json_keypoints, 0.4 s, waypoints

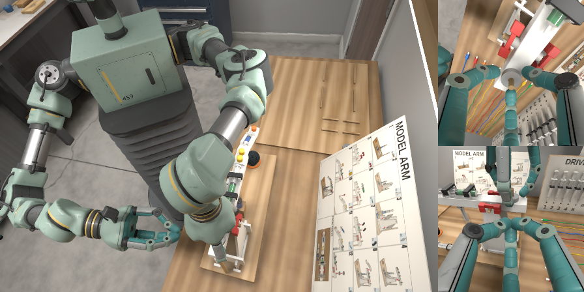R 588 15 244, 38 90 -22, 76 -44 -49, 0, tips 0 -8 146, 6 4 147, -7 4 147. L 627 105 244, 5 -1 -100, -46 89 -3, 35, tips 0 26 146, 22 -13 147, -22 -13 146. Base. Camera 806 132 799, -59 6 -81, 29 95 -13
{"right": {"points": [543.1, -93.4, 269.9, 580.6, 19.0, 248.4, 595.7, 10.3, 238.7], "thumb": [0.0, -7.6, 146.2], "index": [6.2, 3.9, 146.8], "middle": [-6.8, 3.5, 146.9]}, "left": {"points": [621.7, 106.4, 363.9, 614.6, 129.4, 243.2, 640.2, 80.3, 245.0], "thumb": [0.0, 25.7, 146.4], "index": [22.5, -12.9, 146.7], "middle": [-22.0, -12.8, 146.4]}, "base": [0.0, 0.0, 0.000]}

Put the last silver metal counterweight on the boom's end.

{"right": {"points": [543.1, -93.2, 270.0, 580.6, 19.2, 248.4, 595.7, 10.5, 238.7], "thumb": [0.0, -3.1, 144.1], "index": [2.3, 1.9, 143.9], "middle": [-1.9, 0.4, 144.3]}, "left": {"points": [621.2, 106.0, 370.8, 613.9, 129.6, 250.0, 639.9, 79.6, 251.9], "thumb": [0.0, 26.4, 146.3], "index": [22.8, -13.2, 146.7], "middle": [-22.6, -13.0, 146.3]}, "base": [0.1, -0.2, 0.000]}
